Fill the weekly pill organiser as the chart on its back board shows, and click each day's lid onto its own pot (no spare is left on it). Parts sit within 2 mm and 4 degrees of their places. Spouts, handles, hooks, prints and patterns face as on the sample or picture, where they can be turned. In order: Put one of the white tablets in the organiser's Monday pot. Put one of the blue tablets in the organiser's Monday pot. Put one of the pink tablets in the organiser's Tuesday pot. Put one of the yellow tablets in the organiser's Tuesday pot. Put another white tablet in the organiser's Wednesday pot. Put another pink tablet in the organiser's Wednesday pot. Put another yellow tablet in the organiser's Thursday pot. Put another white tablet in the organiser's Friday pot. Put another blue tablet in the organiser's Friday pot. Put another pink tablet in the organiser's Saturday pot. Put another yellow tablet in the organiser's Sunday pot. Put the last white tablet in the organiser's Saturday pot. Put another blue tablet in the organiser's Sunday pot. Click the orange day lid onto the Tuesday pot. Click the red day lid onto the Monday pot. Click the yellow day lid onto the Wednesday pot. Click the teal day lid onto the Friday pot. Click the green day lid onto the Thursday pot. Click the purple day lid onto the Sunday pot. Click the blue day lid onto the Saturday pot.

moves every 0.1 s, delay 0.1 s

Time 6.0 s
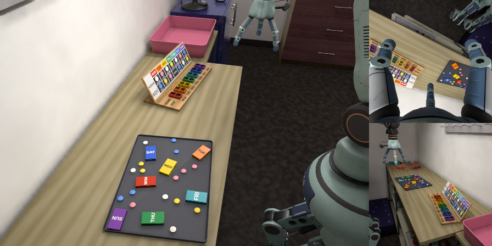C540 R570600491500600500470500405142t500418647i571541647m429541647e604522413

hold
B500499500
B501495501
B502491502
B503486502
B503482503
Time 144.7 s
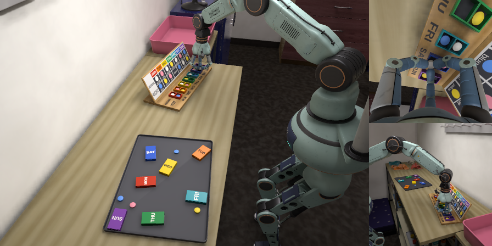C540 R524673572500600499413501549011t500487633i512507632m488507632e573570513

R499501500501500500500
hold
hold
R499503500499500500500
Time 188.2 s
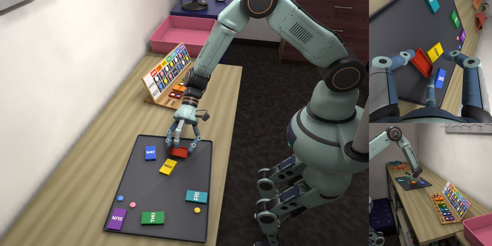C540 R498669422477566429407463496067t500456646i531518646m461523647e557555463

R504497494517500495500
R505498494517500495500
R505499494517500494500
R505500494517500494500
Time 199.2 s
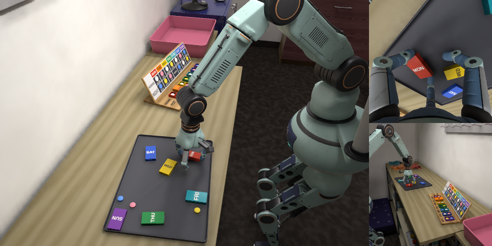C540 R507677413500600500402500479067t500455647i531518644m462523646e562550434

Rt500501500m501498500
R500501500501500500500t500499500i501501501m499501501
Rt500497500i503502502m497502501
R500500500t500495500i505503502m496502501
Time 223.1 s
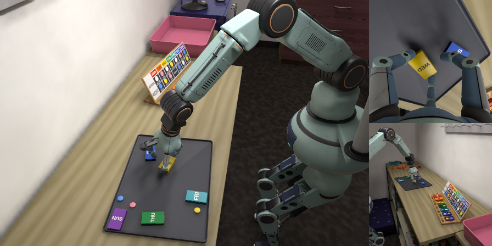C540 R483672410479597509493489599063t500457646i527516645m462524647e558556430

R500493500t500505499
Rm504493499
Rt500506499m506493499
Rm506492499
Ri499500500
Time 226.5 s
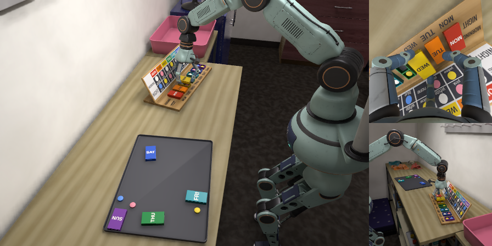C540 R501667533491598483401489492067t500456646i531518645m461523647e566561497

hold
hold
hold
R500503500500499500500
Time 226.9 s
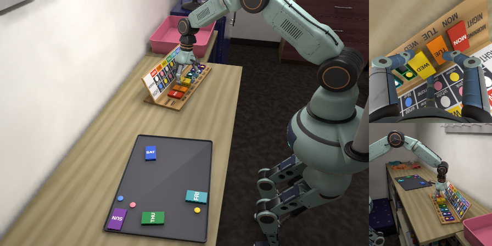C540 R501669534491598483401489491067t500456646i531518645m461523647e565562498

R500507500
R500507500
R500506500
R500505500
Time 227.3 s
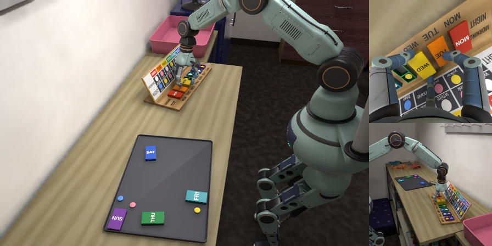C540 R501671534491598483401489490067t500456646i531518645m461523647e565564498

R500505500t500505499m505494499
R500503500t500502500m502498500
Rt500499501i501501501m499501500
Rt500497501i503502501m497501500
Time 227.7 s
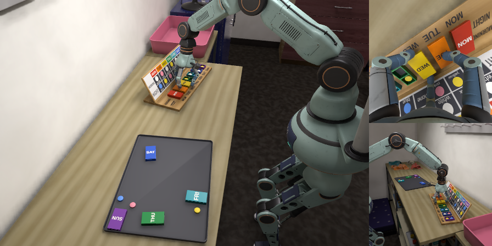C540 R501673534491598483401489491068t500456646i531518645m461524647e564565499

Rt500495501i505503501m495502500
Rt500488500i512507501m490505500
Rt500491500i513507501m494503500
Rt500495500i511506500
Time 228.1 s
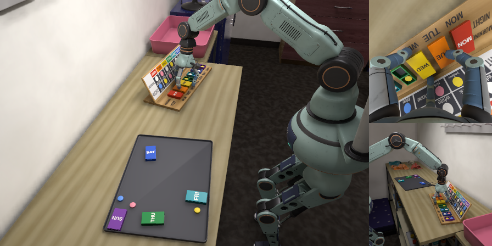C540 R501673534491598483401489491085t500447647i539523647m454527647e564565499

hold
hold
hold
R500496500i501500500
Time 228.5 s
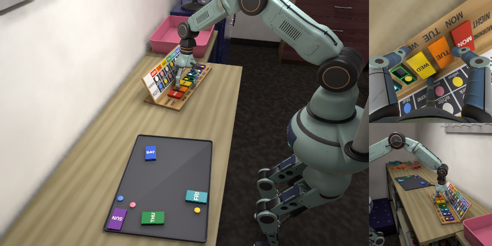C540 R501673534491598483401489491093t500445647i547527647m452528647e564565499

R500491500t500506500i495497500m505497500
R500489500t500512499i490494498m510494499
R500491500i490494497m510494498
R500495501t500511494i490494492m510494493
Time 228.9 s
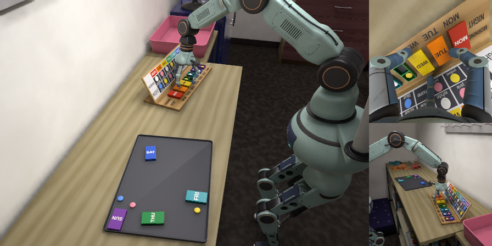C540 R501669534491598483401489491078t500453646i540523646m459524646e565563498

R500499501500500499500t500511490i489493487m511494488
R500502501t500511488i495497494m509495489
R500503500t500505494i496498494m504498494
R500504501t500500499i498499497m502499497
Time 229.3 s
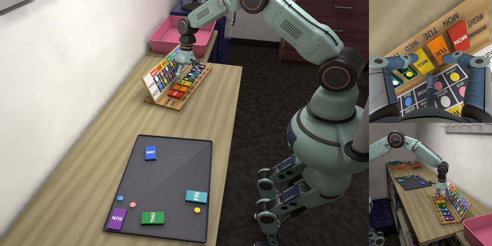C540 R501669534492598483401490491051t500467635i530517636m471517635e565563498

R500506501500500499500t500499500
R500506501t500501498
R500506501t500502499i499499499m501499499
R500507500t500503500i495497498m505497498
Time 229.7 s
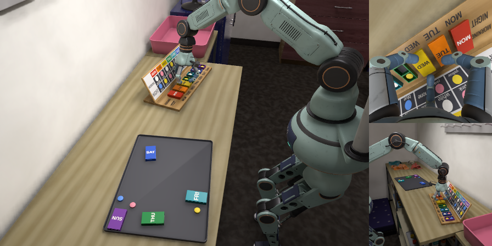C540 R501671535493598483401491491048t500467634i527516633m473516633e564565499

R500509500499500500500t500501499i499500500m500500499
R500512500i501501501m499501500
R500515500
R500517500
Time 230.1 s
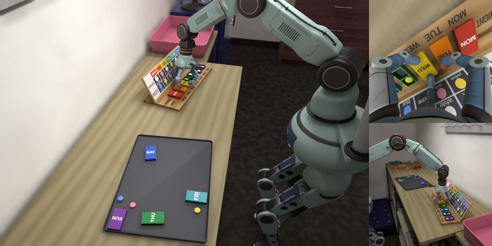C540 R501675535492598482401491491044t500469632i526515632m475515631e564567500

R499522500m497500502
R499525500m497500504
R499527500t500499505m496499505
R499526500498499500500m496499507
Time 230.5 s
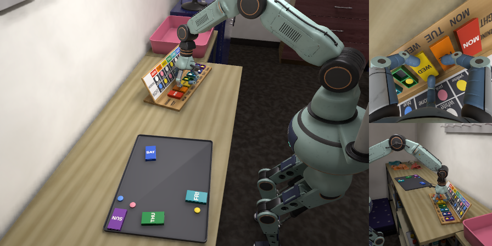C540 R502676535493599485401491491045t500470627i527516633m475517628e563568500

Rm495498508
Rt500498508m494498509
hold
R499523500t500498509m492498510
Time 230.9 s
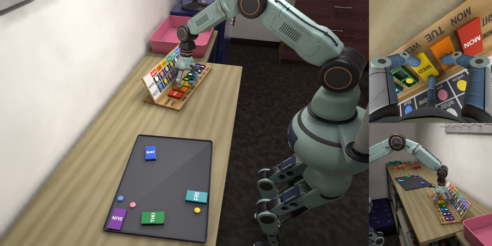C540 R502676535493599486401491491044t500470627i527516633m476517628e563567499

R498508500t500497510
R498492499t500496511m491498510
R499487497t500495508m490499508
R501485492t500497503m492500504
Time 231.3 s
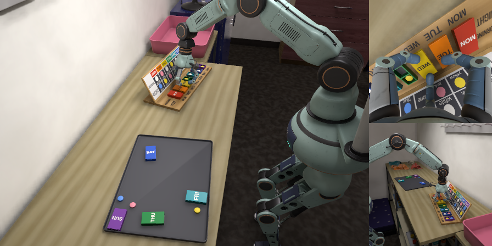C540 R501673535493599484401492491048t500468638i527516633m470514637e563566499

R503484484499501500500t500501496m502501497
R503485475500501499500t500501495i502501501m504502495
R503487465500501498500m504502495
R503489457500502497500m502501498
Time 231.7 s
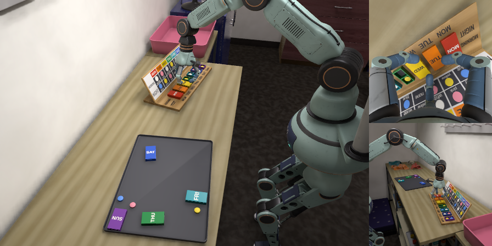C540 R502667526494598484401492492049t500467635i528516633m470516635e565559494

R504491452501502497500
R505493450501502497500
R505494448501502496500
R505495448501502496500
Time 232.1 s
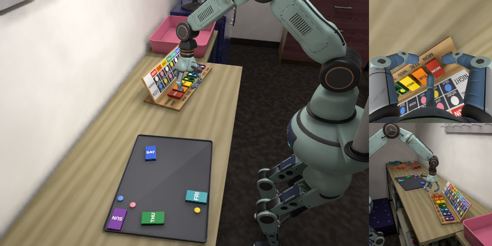C540 R504663504498599486400497495050t500467634i529517634m471516634e567549483

R504497449501502497500
R505498449501503497500
R505499448500503497500
R505499447500502497500
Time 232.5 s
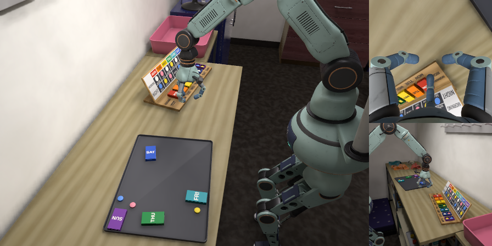C540 R506661482502599488400502499050t500467634i529517634m471516634e568543471

R505500448501502497500
R504500447501502497500
R505501448501502497500
R505501448501502497500
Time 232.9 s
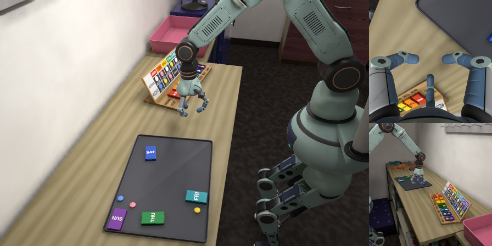C540 R508661459506599490400506502050t500467634i529517634m471516634e569541461

R505502449501503497500
R505502447501503497500
R504503448500502497500
R505504448500502497500
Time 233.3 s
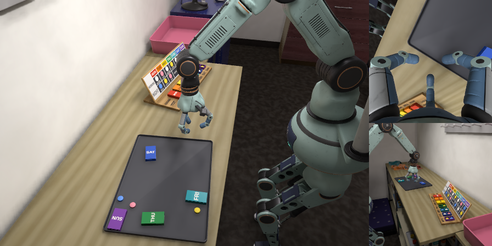C540 R510662436510599492401510506050t500467634i529517634m471516634e568541450

R505504448501502497500
R505504448501502497500
R505505448501502497500
R504506449501502497500
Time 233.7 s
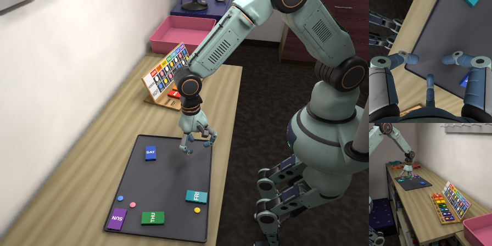C540 R512664413514599494402514510050t500467634i529517634m471516634e566544439

R504507448501503497500
R505508449501503497500
R505509454501502498500
R504510459501502498500
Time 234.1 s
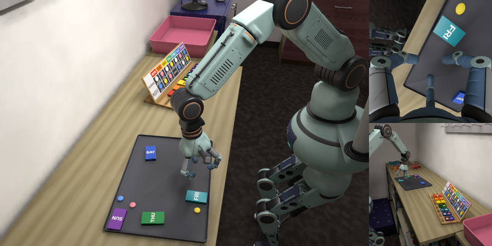C540 R514667391518598496403518514050t500467634i529517634m471516634e563550427

R503510467500501498500
R502510474500501499500
R502510483
R501509491
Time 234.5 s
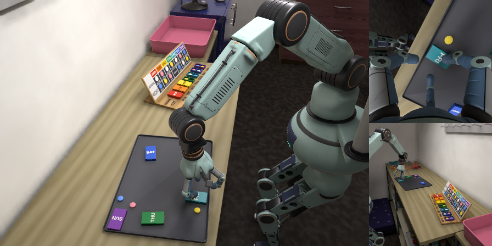C540 R516671377520598497403520516050t500467634i529517634m471516634e562557418

R500505497
R500502500500500499500
hold
R500500500
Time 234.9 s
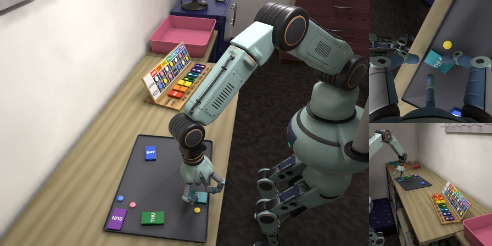C540 R516673376521598497404521516050t500467634i529517634m471516634e561560416

R500501500
R499506500
R498511500499499501500
R498513499
R500512500500500500500
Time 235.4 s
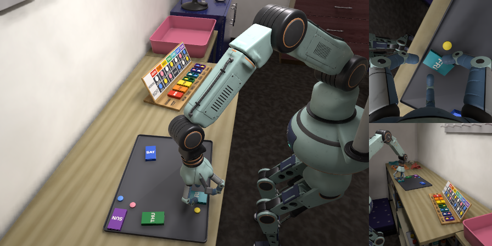C540 R515676376520598497403521515050t500467634i529517634m471516634e560561416

R500509500
R500505500
hold
R500501500
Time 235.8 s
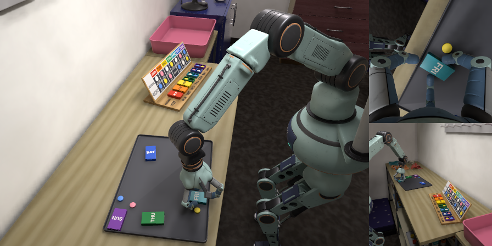C540 R515680376520598497403521515050t500467634i529517634m471516634e559563415

Rt500505499i496497499m504498499
hold
Rt500504499
Ri496498499m504498499
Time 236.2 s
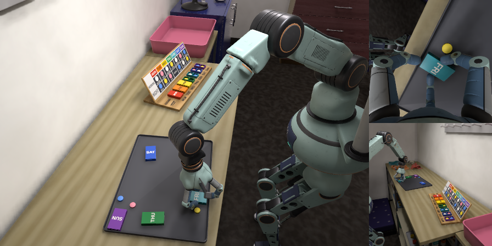C540 R515680376520598497403521515043t500471633i526514633m474515634e559564415

Ri499500499m501500499
Rt500503499m501500499
R500499500t500504499i497499499m504498498
R500496500t500505499i495498498m505497498
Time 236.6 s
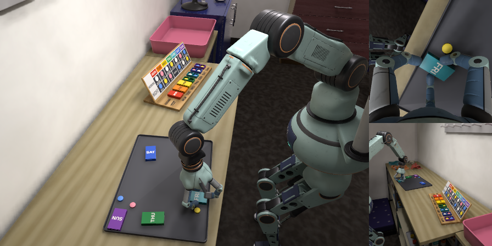C540 R515680376520598497403521515041t500473633i526514633m475514633e559564415

R500492500t500503499
R500488500
R500487500m505499498
R500489500
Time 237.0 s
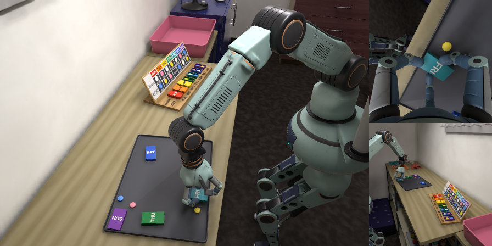C540 R515676376520598496403521515037t500477631i525513633m475512633e560562416

R500492500
R500495500
hold
hold
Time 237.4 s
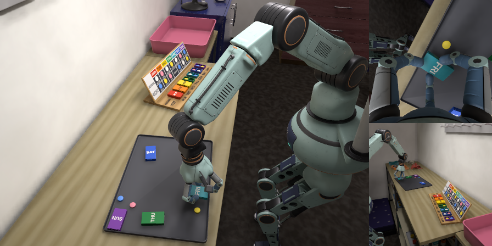C540 R515673376520598497403521515037t500477631i525513633m475512633e561559416

R500495504
R500489510
R500487519500501500500
R500488529
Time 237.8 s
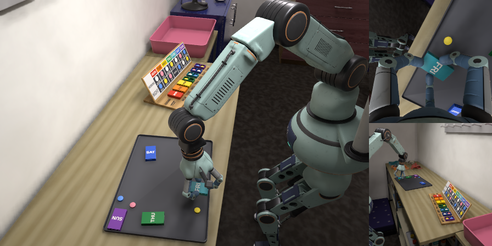C540 R515670379520598496403521516037t500477631i525513633m475512633e561557418

R500489541500501500500
R500489549500502500500
R500490553500502500500
R500492553500502500500
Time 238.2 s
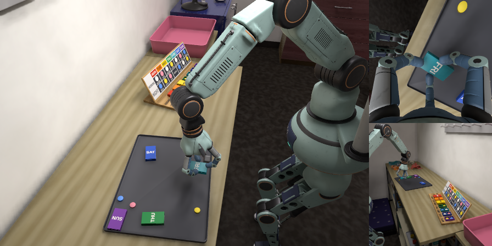C540 R515665397520598495404520518037t500477631i525513633m475512633e564550428

R500494553501502500500
R500495552501502500500
R500495552500502500500
R500496553500502500500
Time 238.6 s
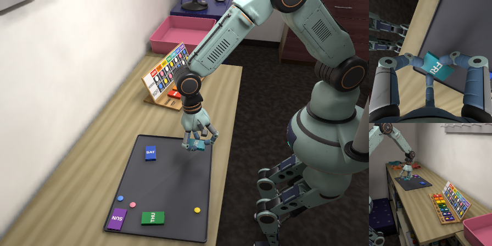C540 R516662421519598494404520521037t500477631i525513633m475512633e566544440

R500497553501502500500
R500497553501502500500
R500497552500502500500
R500498554500502500500
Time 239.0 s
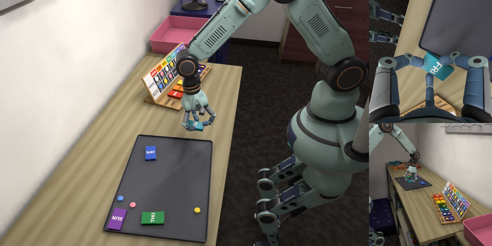C540 R516661444519598493405520524037t500477631i525513633m475512633e568541451

R500499552501502500500
R500499553501502500500
R500499552501502500500
R500499552501502500500
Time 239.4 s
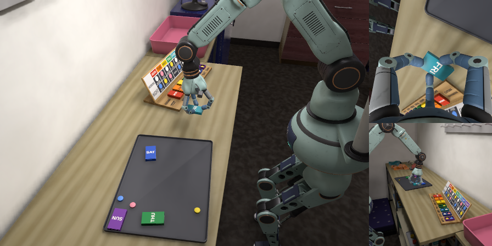C540 R516660467519598492406520527037t500477631i525513633m475512633e569541461

R500500552500502500500
R499501553
R500501552501501500500
R500501553501502500500
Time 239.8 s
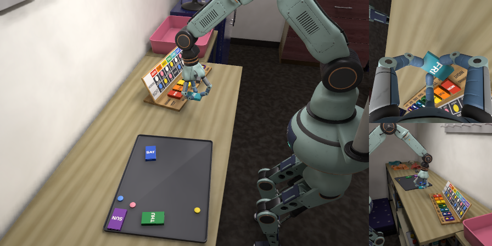C540 R516660491519598491407520529037t500477631i525513633m475512633e568543472

R500501552500502500500
R500503552500502500500
R500504552501502500500
R500504553501502500500
